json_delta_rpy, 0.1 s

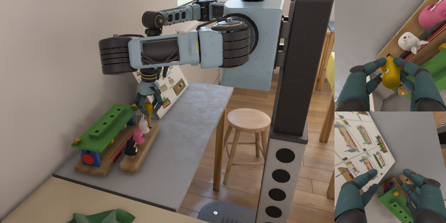R 437 -125 214, 0 1 -100, -87 49 1, 52, tips 19 -34 131, 19 34 131, -19 34 131, -19 -35 131. L 406 27 115, 7 1 -100, 66 75 5, 12, tips 20 13 128, 19 -15 130, -19 -17 130, -19 18 130. Base. Camera -39 902 631, 34 -81 -47, -93 -37 -3

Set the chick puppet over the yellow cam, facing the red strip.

{"left": {"position": {"x": 8.2, "y": 9.4, "z": 15.6}, "rotation": {"roll": -0.1, "pitch": 0.2, "yaw": -0.2}, "grip": 0.00}}
